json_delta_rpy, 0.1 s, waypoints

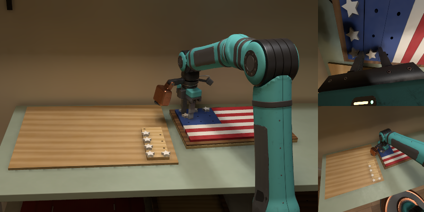R 684 331 42, 1 -1 -100, -77 -64 0, 41. Camera -910 201 823, 89 14 -43, 17 -98 5

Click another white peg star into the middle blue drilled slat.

{"arm": {"position": {"x": -0.2, "y": -0.2, "z": -0.1}, "rotation": {"roll": 0.0, "pitch": 0.2, "yaw": -0.5}, "grip": 0.34}}
